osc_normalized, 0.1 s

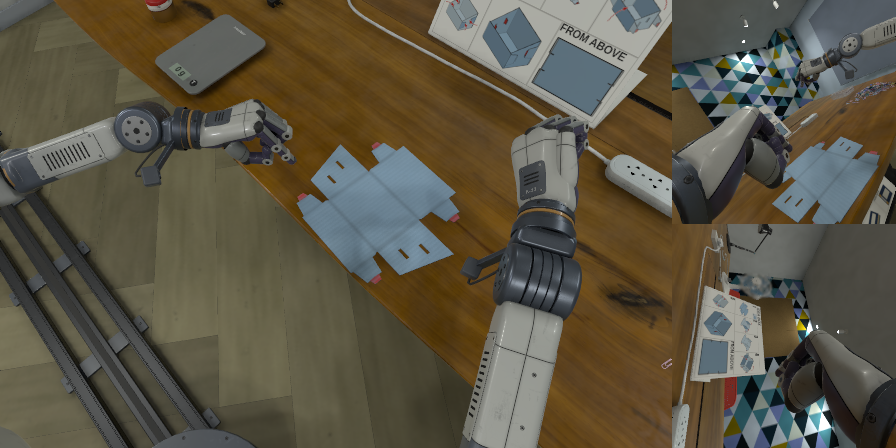R 845 -130 249, 93 -6 -35, 24 84 49, 0, tips 21 44 80, 18 46 124, 6 44 74, -10 40 66, -22 39 60. L 614 185 162, 43 -55 -72, -60 43 -68, 0, tips 21 -44 81, 17 -48 125, 6 -43 74, -10 -40 66, -22 -39 60. Camera 394 -230 758, 28 40 -87, 72 -69 -9

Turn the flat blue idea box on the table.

[-0.010, 0.066, -0.093, 0.134, 0.152, 0.024, 1.00, 0.000, 0.000, 0.000, 0.000, 0.000, 0.000, 0.000, 0.000, 0.000, 0.000, 0.000, 0.000, 0.000, 0.000, 0.000, 0.000, 0.000, 0.000, 0.000, 0.000, 0.000, 1.00, 0.000, 0.000, 0.000, 0.000, 0.000, 0.000, 0.000, 0.000, 0.000, 0.000, 0.000, 0.000, 0.000, 0.000, 0.000]
